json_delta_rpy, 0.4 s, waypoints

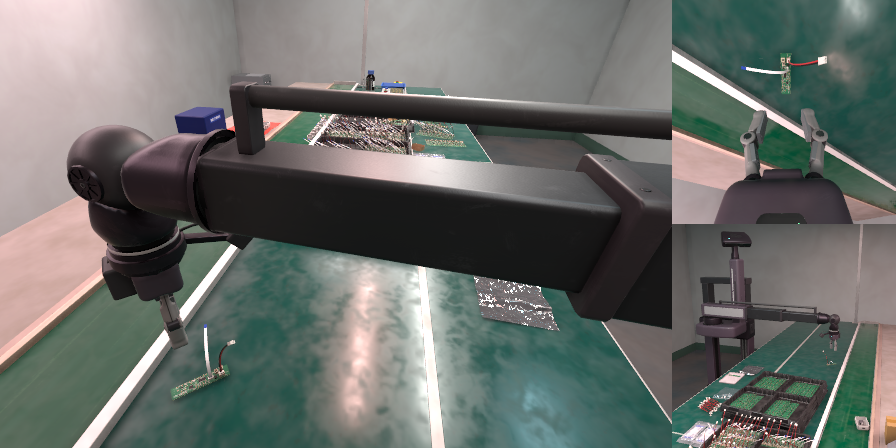R 142 966 117, -1 0 -100, -74 -67 0, 38. Camera -89 738 420, 84 13 -52, 17 -99 2

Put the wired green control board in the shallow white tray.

{"arm": {"position": {"x": -12.4, "y": 6.1, "z": -0.4}, "rotation": {"roll": 0.0, "pitch": 0.0, "yaw": -3.5}}}
